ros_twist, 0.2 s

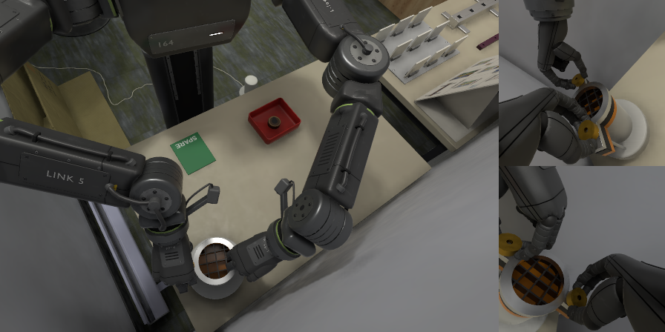R 575 -163 167, -1 1 -100, 98 -20 -2, 19, tips 12 24 104, 20 55 105, 6 55 105, -8 34 48, -18 33 44. L 598 -53 167, 0 1 -100, -6 100 1, 18, tips 14 -24 104, 21 -57 106, 5 -53 105, -8 -34 48, -18 -34 43. Base. Camera 640 -124 722, -35 24 -90, 38 92 10

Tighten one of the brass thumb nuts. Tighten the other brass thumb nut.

right_twist: {linear: {x: 0.002, y: 0.001, z: -0.002}, angular: {x: -0.01, y: -0.02, z: -0.11}}
right_gripper: {position: 0.004}
right_thumb: {thumb_x: -0.003, thumb_y: -0.005, thumb_z: 0.001}
right_index: {index_x: 0.000, index_y: 0.005, index_z: 0.000}
right_middle: {middle_x: 0.000, middle_y: 0.000, middle_z: 0.000}
right_ring: {ring_x: 0.000, ring_y: 0.000, ring_z: 0.000}
right_little: {little_x: 0.000, little_y: 0.000, little_z: 0.000}
left_twist: {linear: {x: 0.000, y: -0.001, z: 0.002}, angular: {x: -0.03, y: -0.01, z: -0.12}}
left_gripper: {position: 0.003}
left_thumb: {thumb_x: 0.000, thumb_y: 0.000, thumb_z: 0.000}
left_index: {index_x: 0.000, index_y: 0.000, index_z: 0.000}
left_middle: {middle_x: 0.000, middle_y: 0.000, middle_z: 0.000}
left_ring: {ring_x: 0.000, ring_y: 0.000, ring_z: 0.000}
left_little: {little_x: 0.000, little_y: 0.000, little_z: 0.000}
cmd_vel: {linear: {x: 0.000, y: 0.000}, angular: {z: 0.00}}
